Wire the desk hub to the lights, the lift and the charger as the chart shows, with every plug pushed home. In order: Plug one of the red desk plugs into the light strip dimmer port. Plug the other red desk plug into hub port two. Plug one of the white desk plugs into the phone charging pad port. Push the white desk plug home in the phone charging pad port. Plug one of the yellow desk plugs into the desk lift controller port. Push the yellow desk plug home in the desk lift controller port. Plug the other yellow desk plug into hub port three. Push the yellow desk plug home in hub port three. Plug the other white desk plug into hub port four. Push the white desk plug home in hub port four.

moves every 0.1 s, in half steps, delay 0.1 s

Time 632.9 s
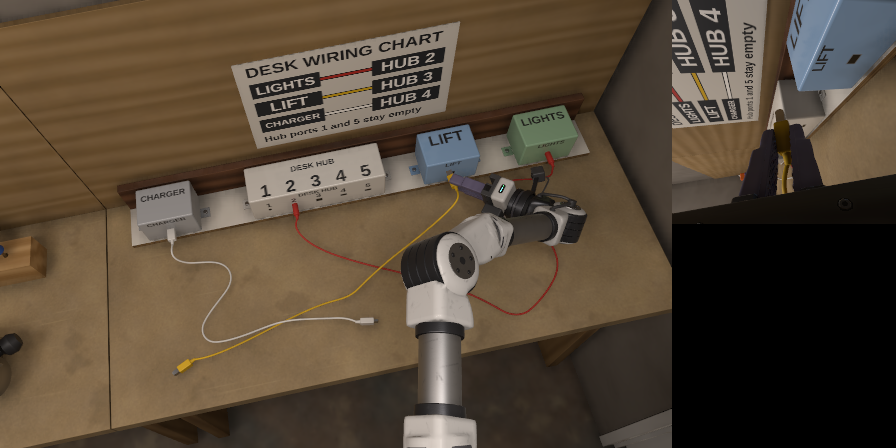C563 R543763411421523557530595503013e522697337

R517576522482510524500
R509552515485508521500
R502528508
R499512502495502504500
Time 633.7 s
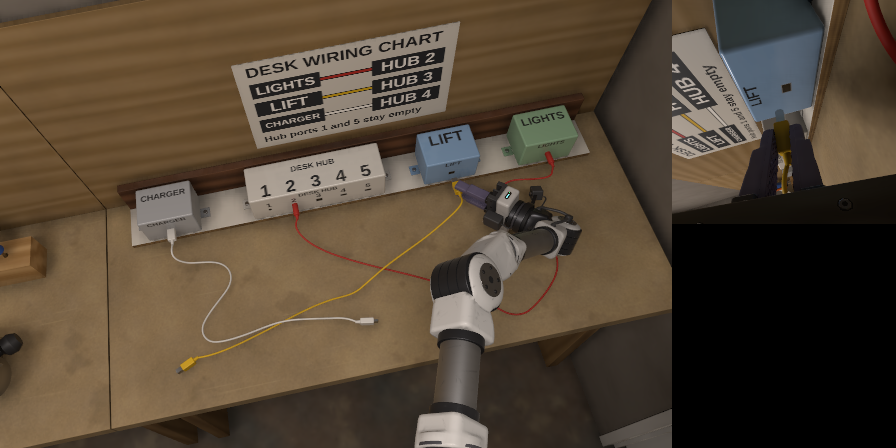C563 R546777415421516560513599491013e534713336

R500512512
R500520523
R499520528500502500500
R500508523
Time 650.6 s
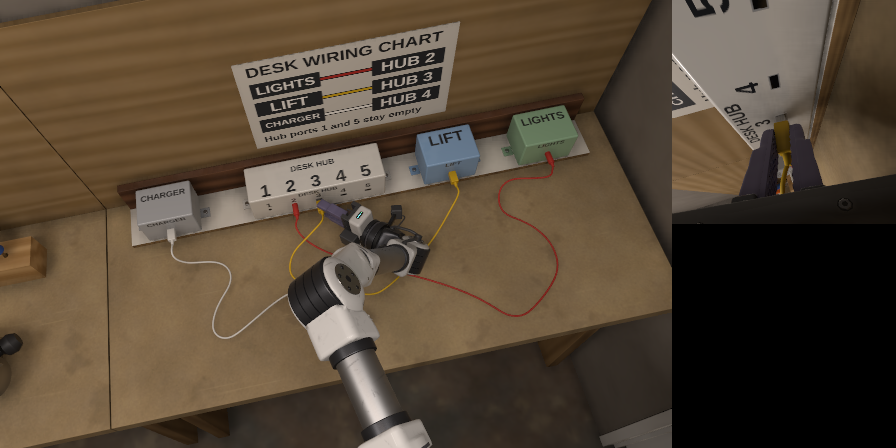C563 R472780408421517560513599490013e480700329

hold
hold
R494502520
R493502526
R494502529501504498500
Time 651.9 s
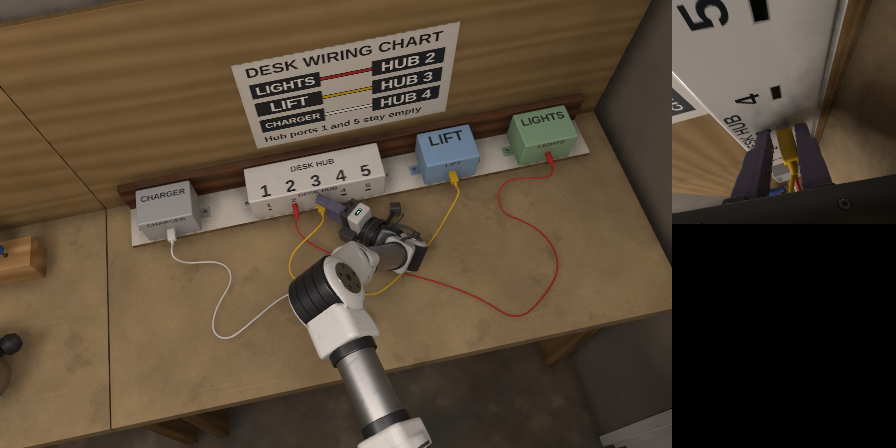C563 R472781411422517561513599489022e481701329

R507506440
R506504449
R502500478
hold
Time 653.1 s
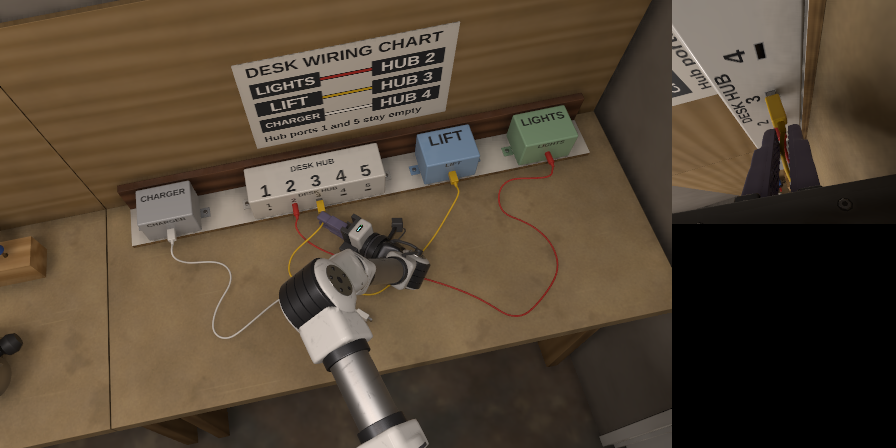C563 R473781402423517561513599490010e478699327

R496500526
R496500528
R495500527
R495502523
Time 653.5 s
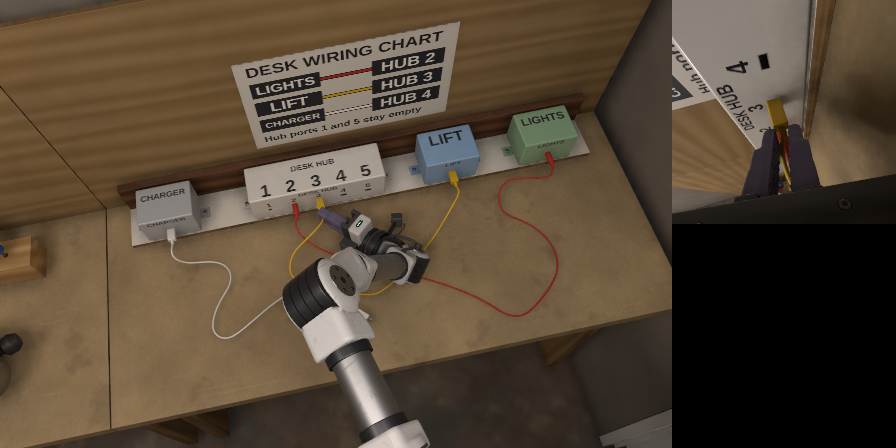C563 R472781404422517560513599490010e479700328

R495502523
hold
hold
R497502512500504500521
R499502502
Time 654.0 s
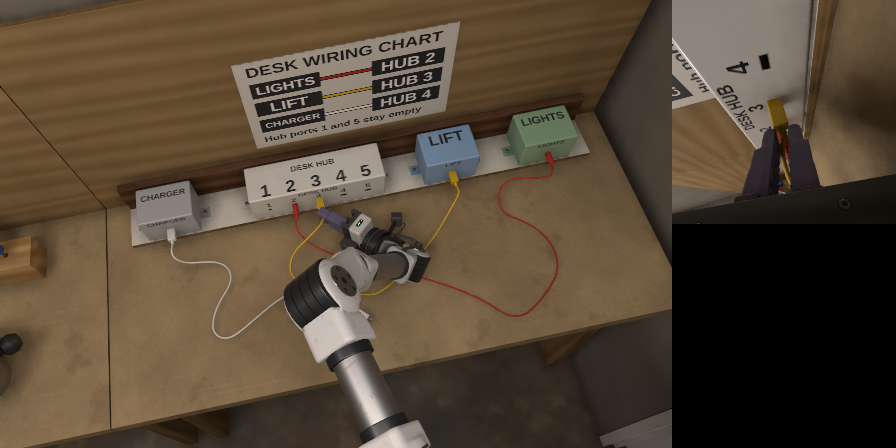C563 R472781404421517560513599490010e479700328

R497502501
R499502502
hold
hold
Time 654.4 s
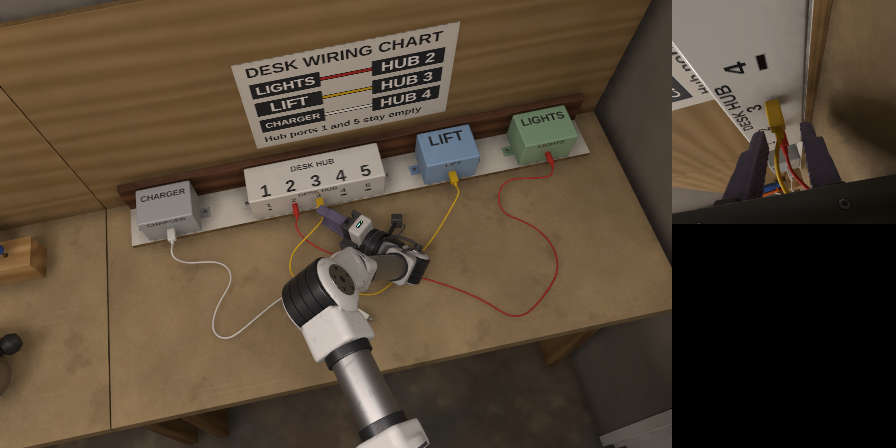C563 R472781404422516561513599490031e478700328

hold
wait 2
R523500500
R544496501
R553480498
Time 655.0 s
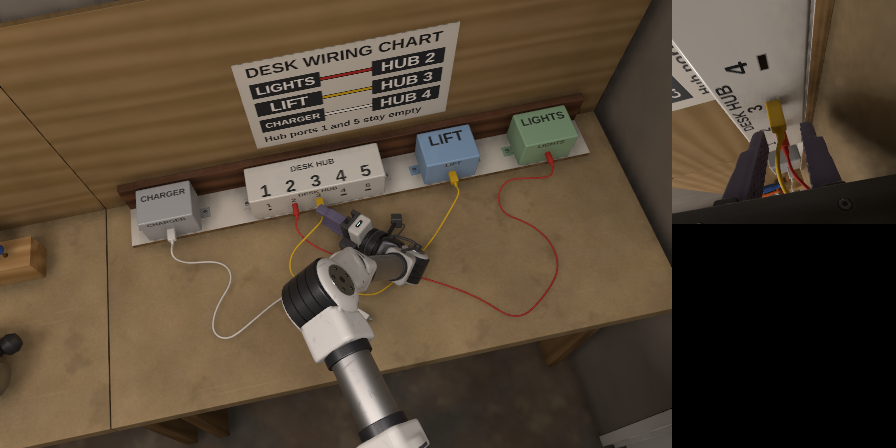C563 R473781404422517561513599490031e479700328

R543466496498500499500
R526466493492504497500
R511478493486510496500
R501484487475516494500
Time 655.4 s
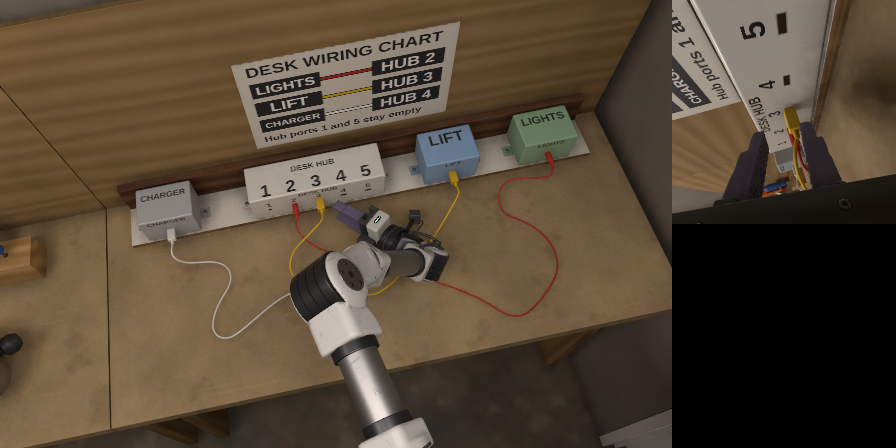C563 R482776404423519561514598487031e481696329

R501482484469520493500e446450462
R500476477466522490500e425456446
R500478474467522489500e426462442
R501480472468522487500e429464439
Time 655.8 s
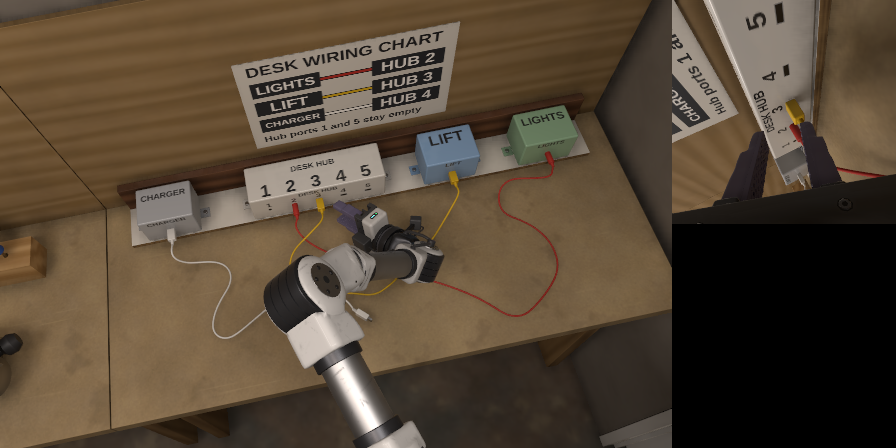C563 R482772400433534565516593467031e472686322

R502484471468522487500e429480437
R501486468469522485500e431484433
R500488467470522484500e438488433
R501490465468522483500e444486432
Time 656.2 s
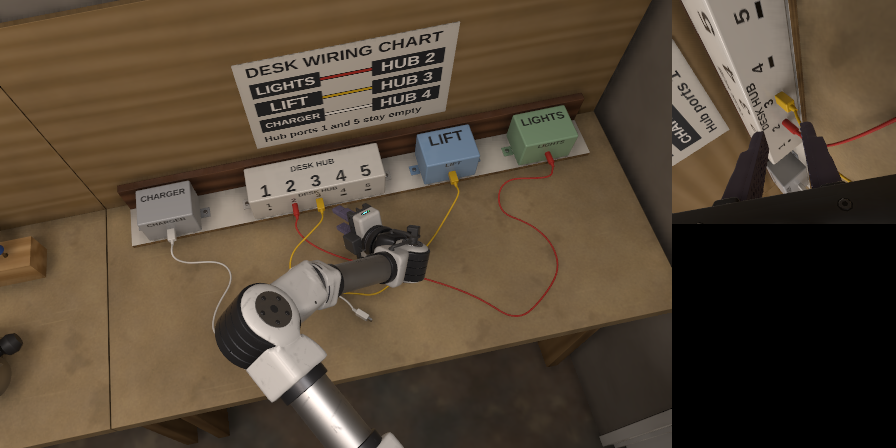C563 R483769394447554565517582445031e458681310

R501494465468522483500e449496435
R501496465469520481500e454500438
R500500467471520479500e462496443
R501500465471520479500e463506446
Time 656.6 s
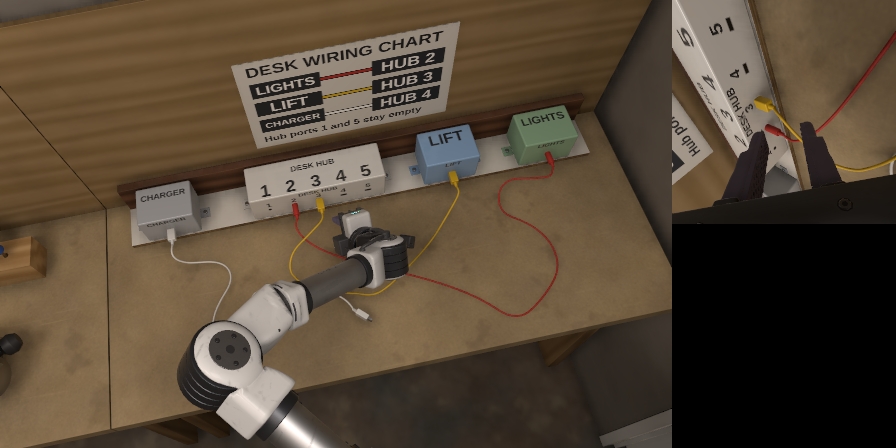C563 R483767387463573558516566427031e448680297

R501502465472522480500e466510448
R499504464472522478500e474508455
R499506464473522476500
R501506465474520477500
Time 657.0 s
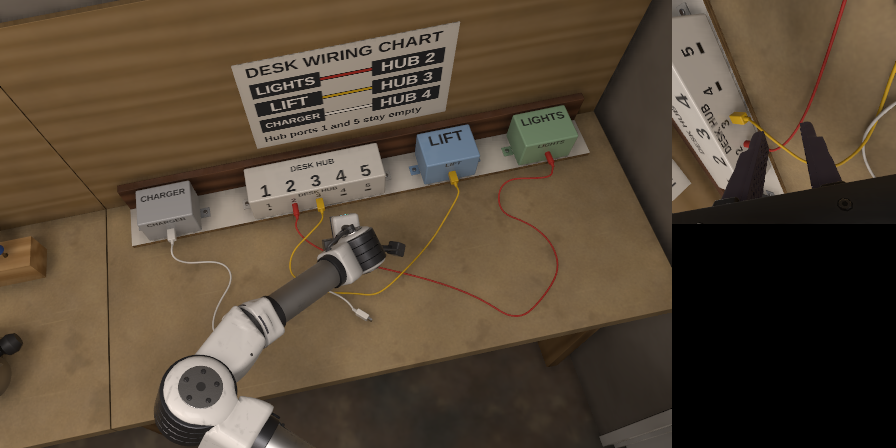C563 R483767380483587546512548413031e441681287

R501508465474522477500
R500510467475522475500
R500510467475522475500
R502512466475522475500
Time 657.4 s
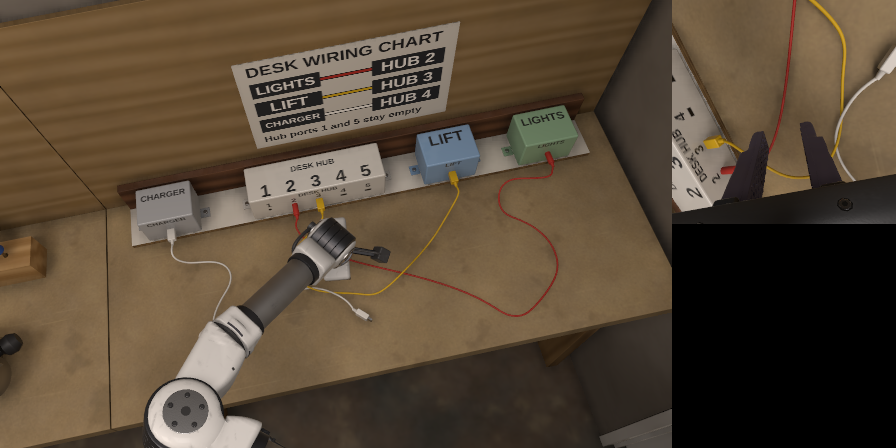C563 R483768373503595530505530405031e438683281

R502512466476524474500
R504514467478524475500
R502516466479524473500
R506518468481526474500
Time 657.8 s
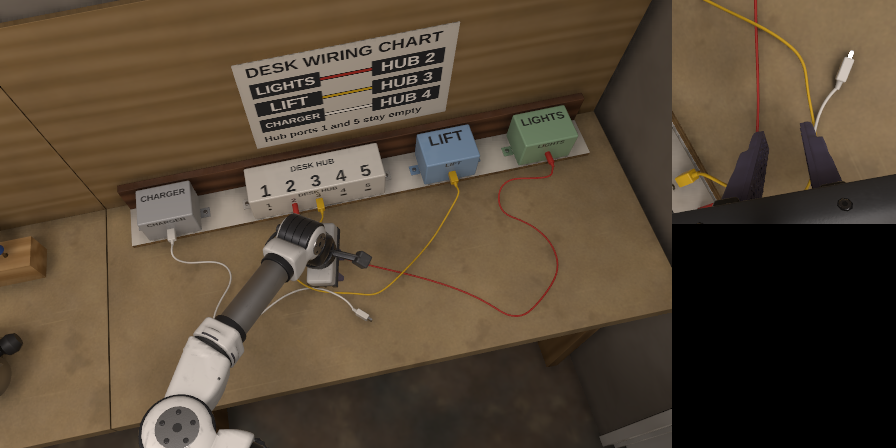C563 R483771366524596512493514401031e435691277

R505518470481526474500
R506518471481526474500
R506520471481526474500
R508522472484526473500
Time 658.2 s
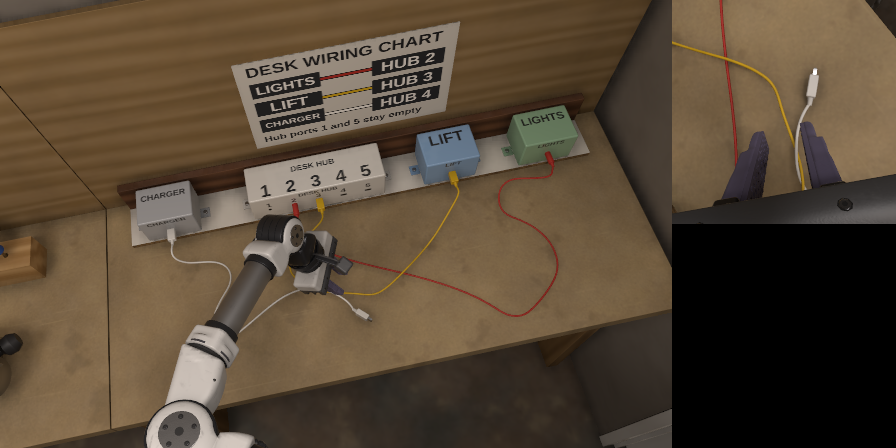C563 R484774360542591494478504403031e434701278

R510524473485528474500
R512524477485528474500
R513522480487528475500
R510516487490524478500e517524534
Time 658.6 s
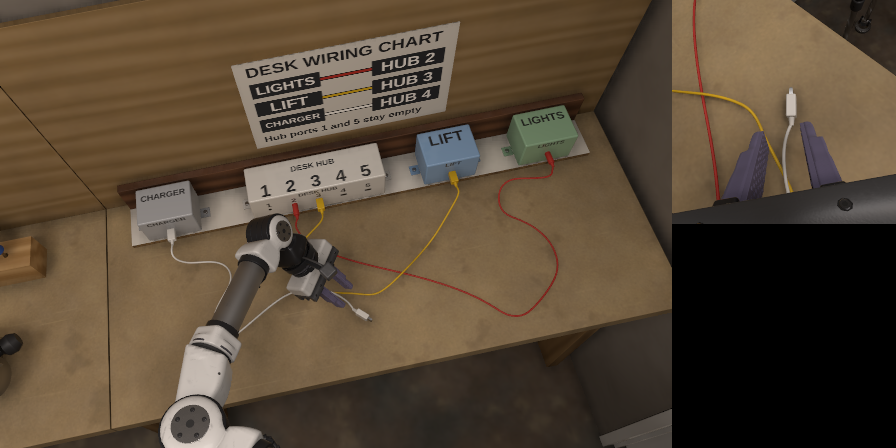C563 R486778355555580475460499409031e436711282

R507512493493520481500
R504506498495512490500
R503502499498506496500
hold
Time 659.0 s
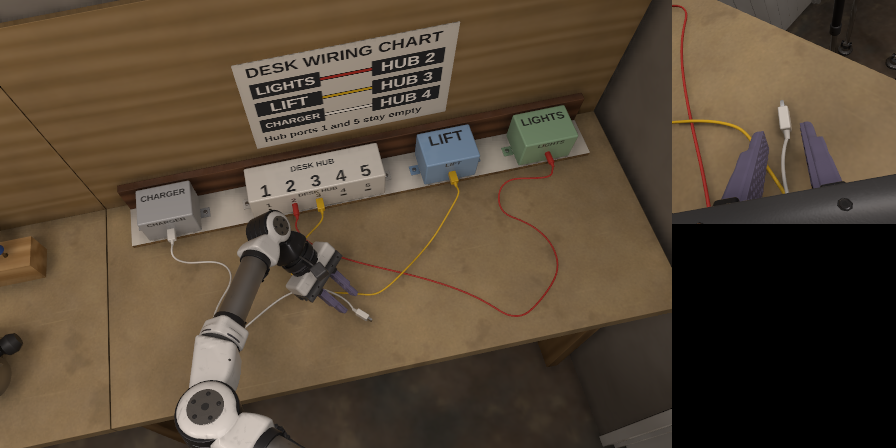C563 R488781353560571463447500415031e439716288

R500500500
hold
R509508494500502500500
R527522484499504502500
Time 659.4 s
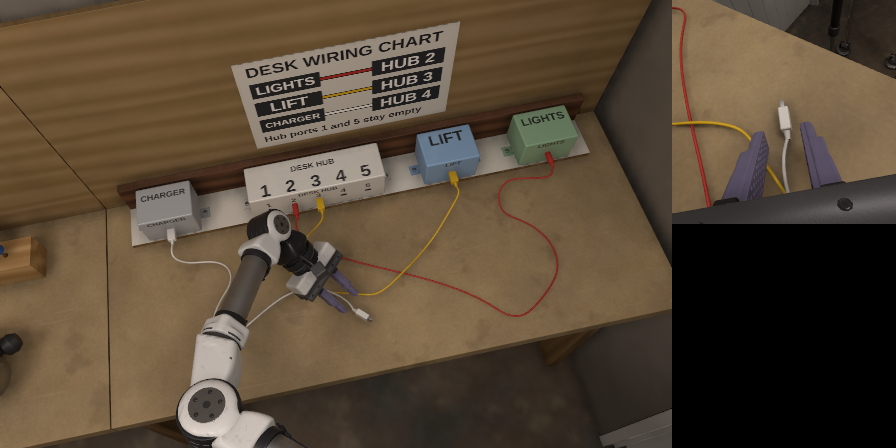C563 R488781353560571462447500415031e439716288

R535536477499506502500
R531540481
R516538489
R508532495
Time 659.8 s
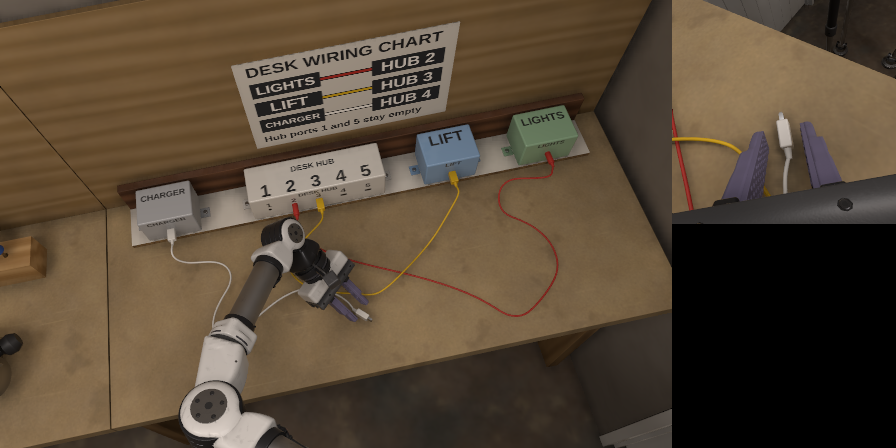C563 R493787349558571460444499417031e439719288

R501522498
R501512498
R500512500500500500469
hold
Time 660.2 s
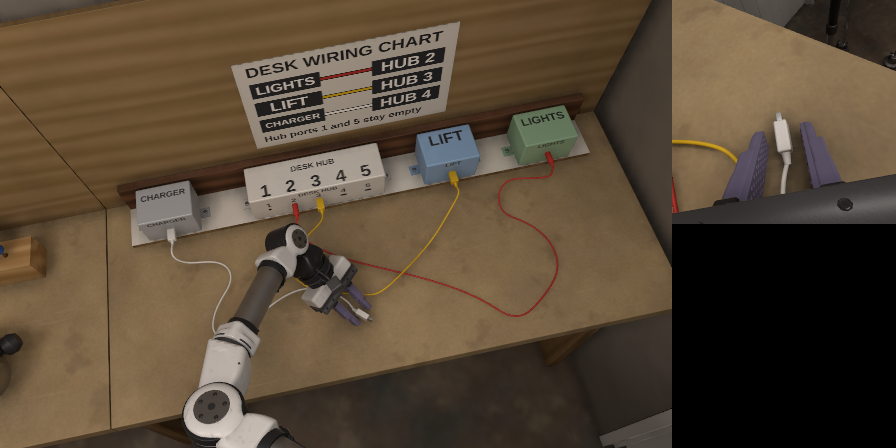C563 R494790349558571460444499417031e439721288

hold
hold
R503512499
hold
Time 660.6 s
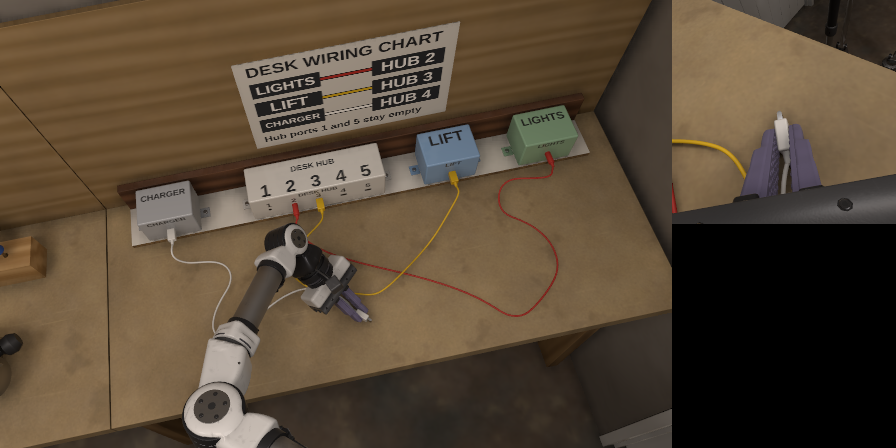C563 R494790349559570460444499417011e440721288

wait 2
R502500501503492507500
R499490502506484513500
R499476502509476520500
R498464503511472524500
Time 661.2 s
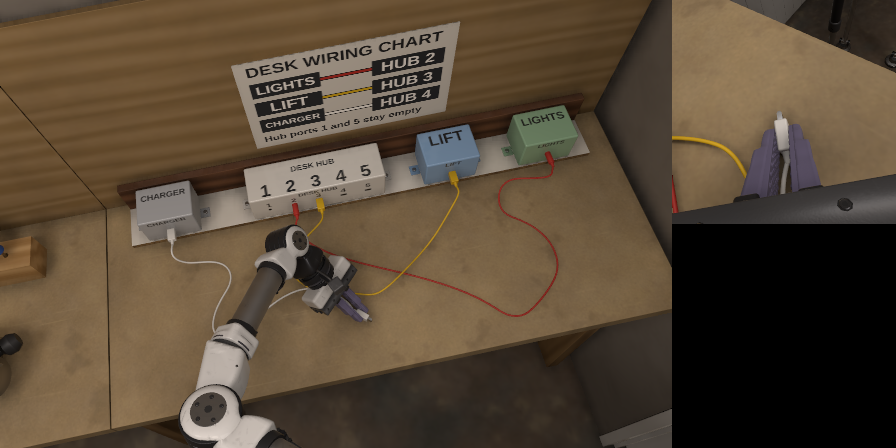C563 R494790349557574464448498415011e438719286

R497460508514472527500
R498460511514472527500
R499460516516472527500
R497462520516472527500e496424483
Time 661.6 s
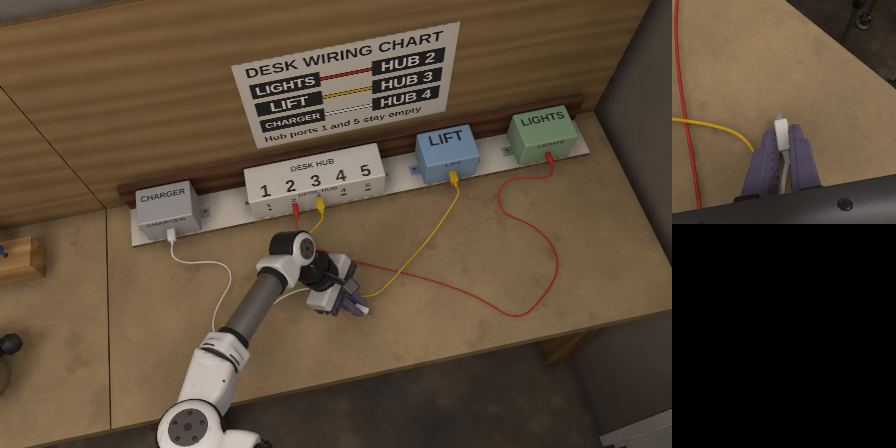C563 R494782350548585481465499406011e434708279

R497466524519472526500e503426492
R496470528519474526500e507430497
R497474531519474526500e511436505
R495476535521474527500e518436513
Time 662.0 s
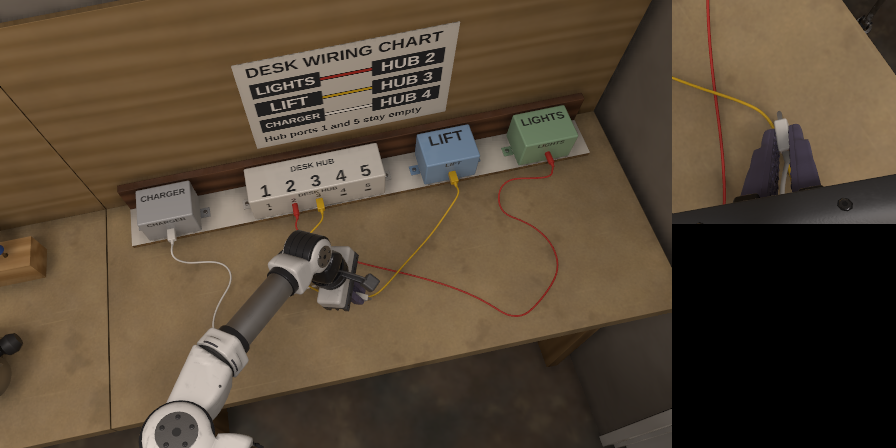C563 R493775355533594500484506402011e434693276

R497480536521476527500e520438517
R496482537524476526500e526442523
R494486539524476526500e524460526
R494490539524476526500e515488526
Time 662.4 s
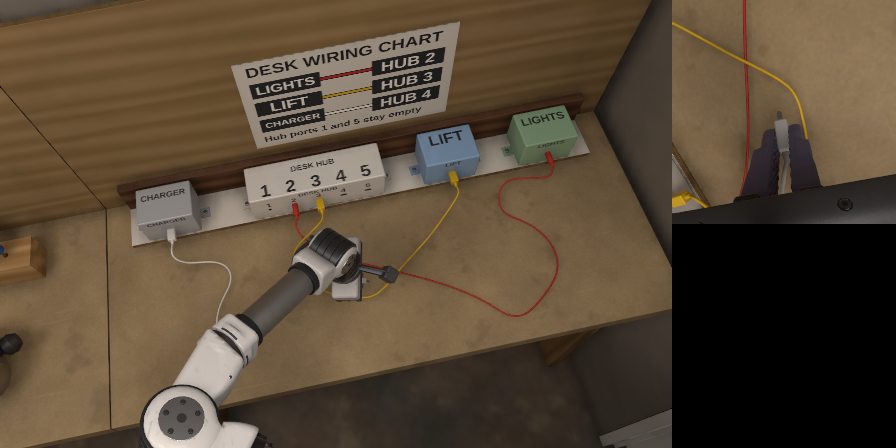C563 R492771362514597519499519402011e438681280

R495492542525478525500e514500530
R495494542526478526500e518496535
R493496541526478526500
R493498541527476524500
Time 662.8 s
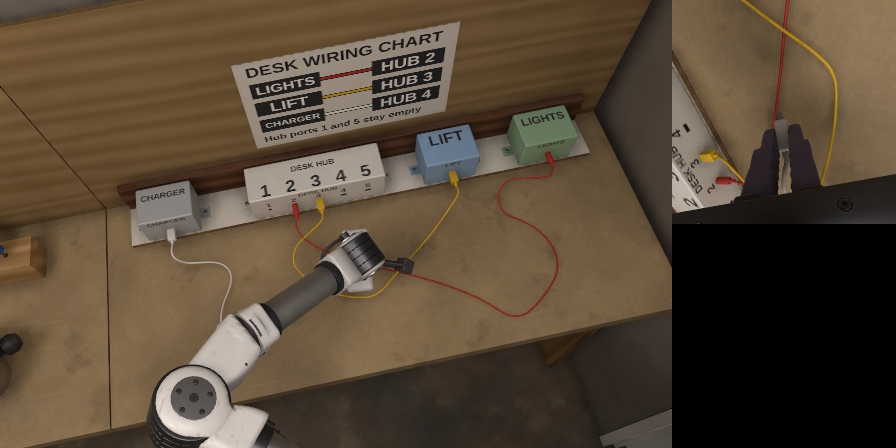C563 R491770370492593535509536407011e441679285

R493500541528476522500
R495502542528478522500
R493504541528478522500
R493506541531478522500
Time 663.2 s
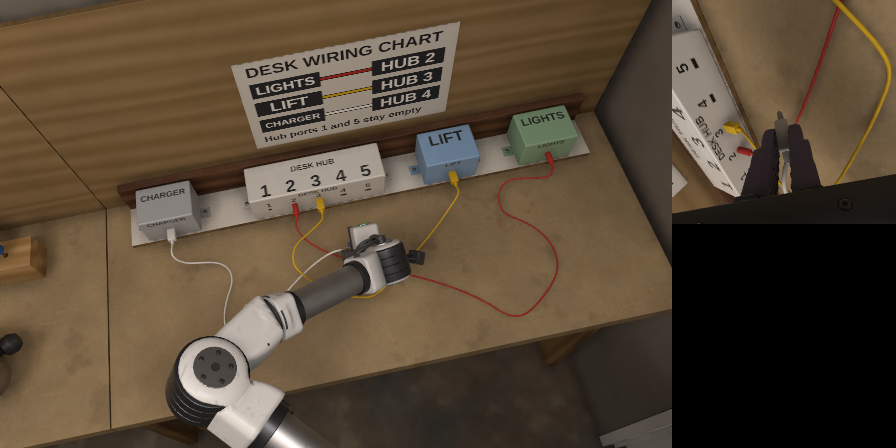C563 R490770378472582549516555418011e446680295

R493506541531478522500
R493506541532478520500
R494508539531478519500e546528559
R494512539532478517500e548532559
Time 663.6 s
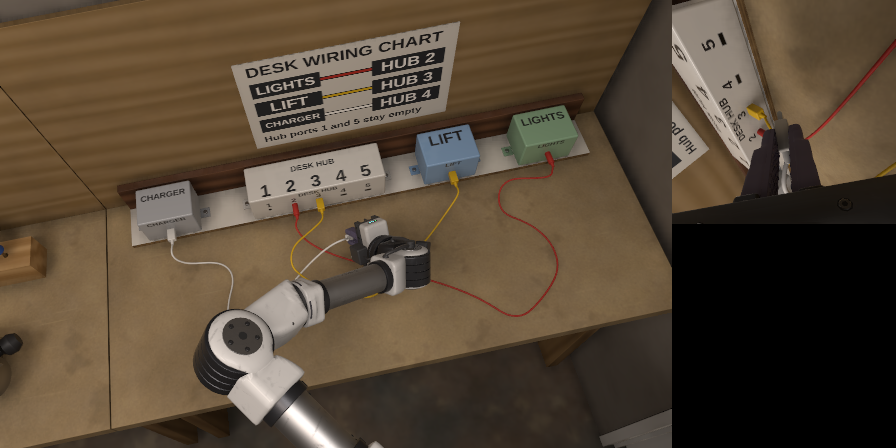C563 R489771387453565559518573434011e452687306

R493510541532478517500
R493512538533476516500
R493514538534476514500
R494514539534478514500
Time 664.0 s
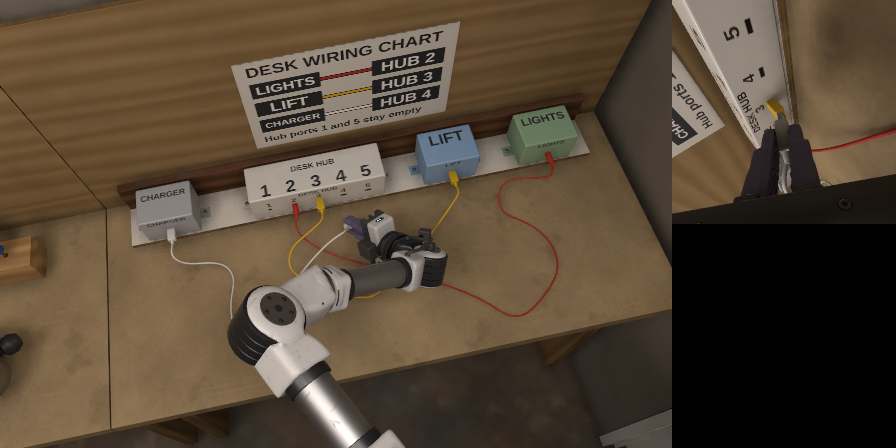C563 R487773395436545563517588455011e461695316

R494514536532478513500e554552541
R494516532533478511500e567534544
R497512524530480509500
R499508516525484506500e550520526
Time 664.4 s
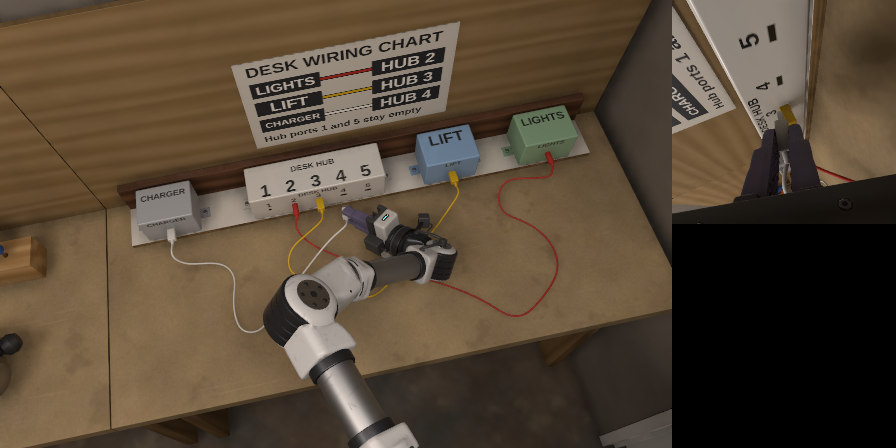C563 R486776402424525560515597479011e473705325

R499504506513490501500
R499500502
hold
hold
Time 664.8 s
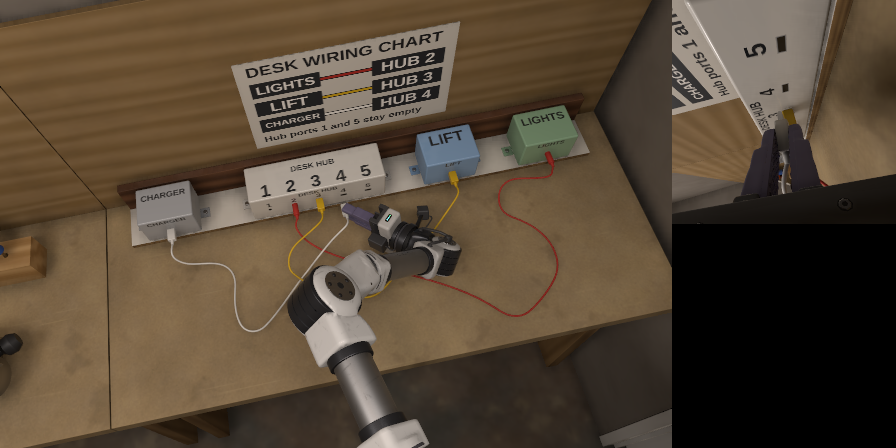C563 R486777404419516556513599491011e479708328

hold
R501510513
R501520524499502502500
R499518528
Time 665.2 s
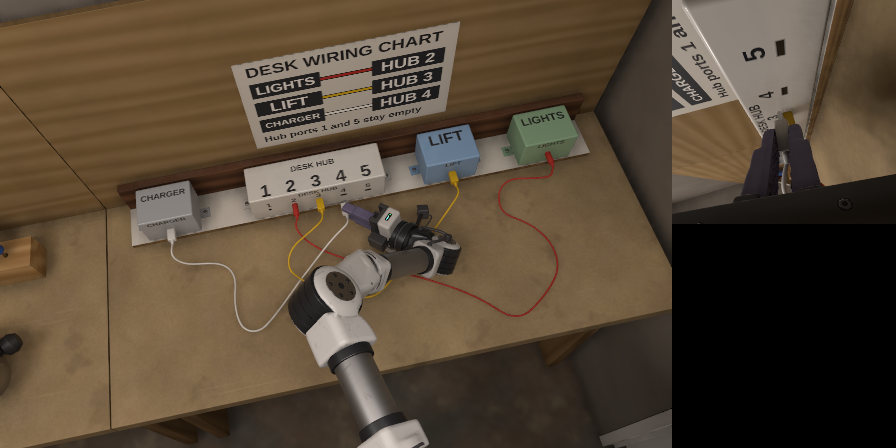C563 R486778405419516556514599491011e479708329

R497508524
R497502520
R498502518
R497502520
